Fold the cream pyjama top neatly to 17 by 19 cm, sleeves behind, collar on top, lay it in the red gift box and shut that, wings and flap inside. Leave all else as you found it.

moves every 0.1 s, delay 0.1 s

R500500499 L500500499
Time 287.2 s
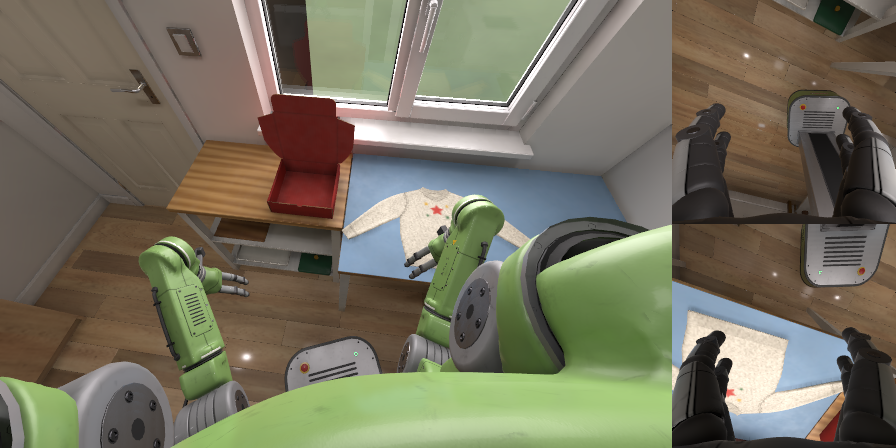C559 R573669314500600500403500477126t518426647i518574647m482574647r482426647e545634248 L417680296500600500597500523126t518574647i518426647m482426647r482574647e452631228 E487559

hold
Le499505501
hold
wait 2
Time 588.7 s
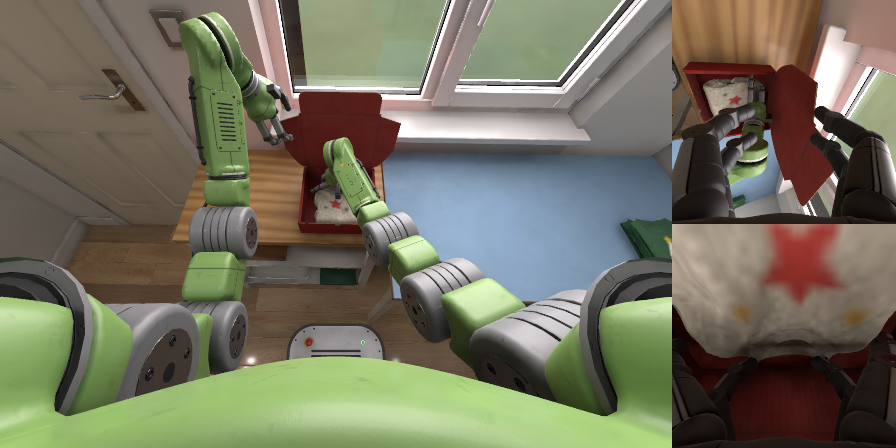C563 R504692387501597525400501501126t518399627i518597633m482541646r482459646e530619300 L467613381524590537491464593066t518541647i518459646m482459646r482541647e452602295 E500562

R500495499t500512509i500492503
R500492498t500511509i500492504
R500490498t500511509i500490506r500501500
R500489497t500513509i500488508
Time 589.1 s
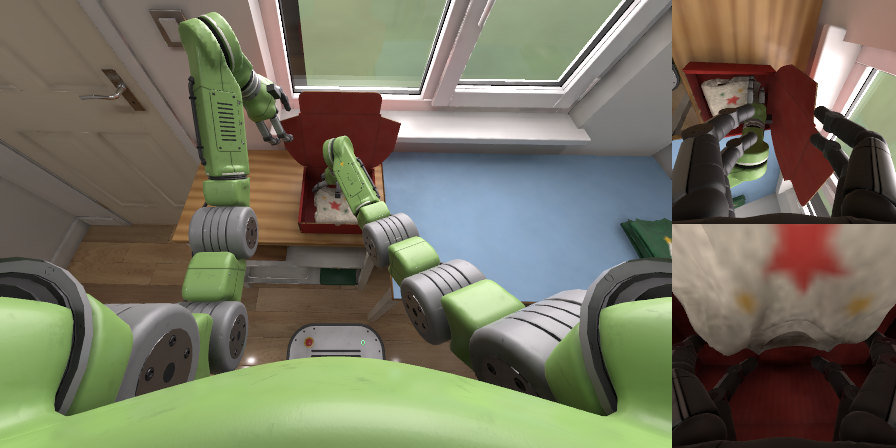C563 R504690387501597525400501501126t518411637i518590636m482541647r482459647e531619299 L467613381524590537491464593066t518541647i518459646m482459646r482541647e452602295 E500562

R501488497499500501500t500516509i500487508
R501487497t500517506i500488507
R501485497500499500500t500517502i500488504
R501483495500498499500t500516500i500489502
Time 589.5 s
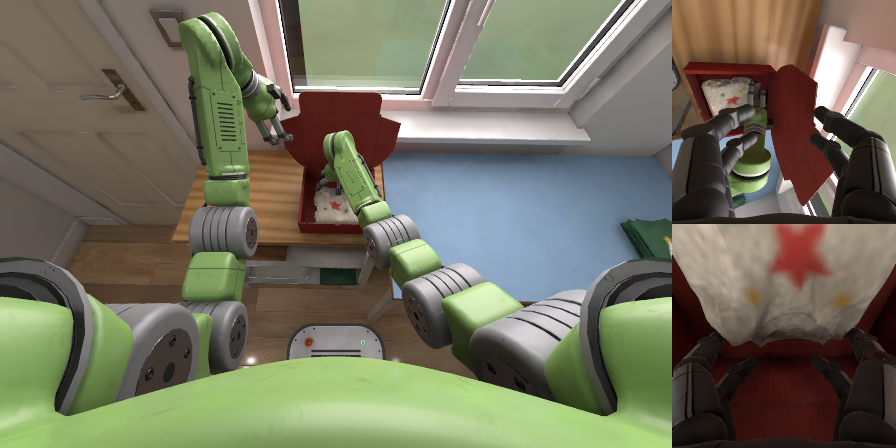C563 R504685386500597524400500500126t518431647i518576645m482541647r482460647e531619298 L467613381524590537491464593066t518541647i518459646m482459646r482541647e452602295 E500562

R501482493500498499500t500513500i500489501
R502480493500498499500t500512500i500488500
R503479492500497500500t500511500i500489500
R503478491501497500500t500510500i500489500
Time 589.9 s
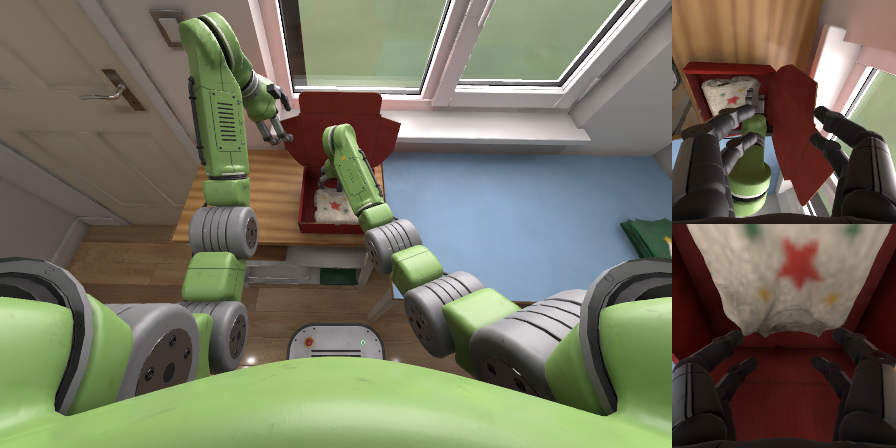C563 R505676384500597525400501497095t518449647i518560647m482541647r482460647e532620296 L467613381524590537491464593066t518541647i518459646m482459646r482541647e452602295 E500562

R504478490501497499500t500509500i500488500
R504479491500496499500t500501500i500488500
R504480492500495499500t500499500i500489500
R505481493501494498500t500502500i500495500 L500499499
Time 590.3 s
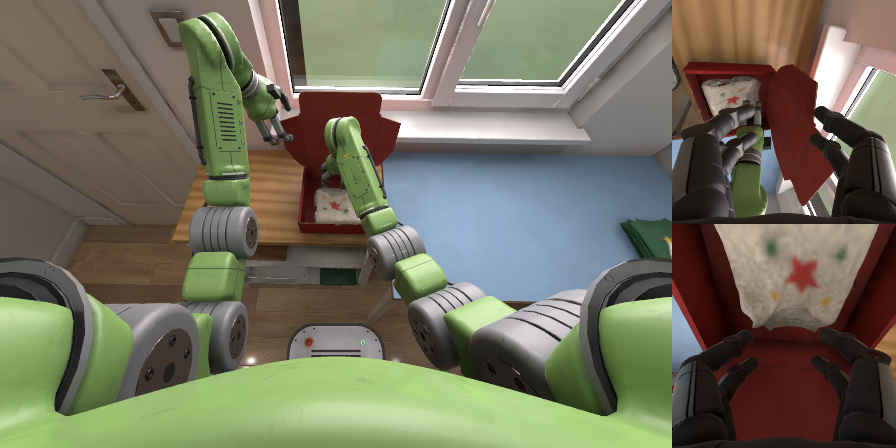C563 R506667380499597526400502491073t518457647i518546647m482541647r482460647e533620293 L467613381524590537491464593066t518541647i518459646m482459646r482541647e452602295 E500562

R506483494502492498500t500501500i500499500m500499500r500501500
R506484495502490498500t500512499i500484498m500482497r500518498
R506485494501490498500t500501500i500498500m500500499r500499500
R507486494501491498500t500499500m500504500r500496500
